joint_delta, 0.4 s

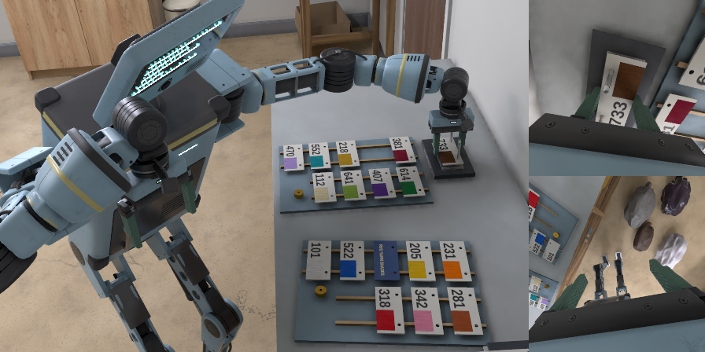R joints 141 37 -70 106 -60 115 -101, 398 -167 363, 0 0 -100, 0 -100 0, 110. L joints 98 78 -76 50 90 -83 -72, 416 743 36, 0 0 -100, -69 -72 0, 55. Torso joints 395. Base. Camera 1186 -592 1088, -61 52 -59, 69 71 -9

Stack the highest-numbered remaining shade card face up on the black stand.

L495499500499503506500492
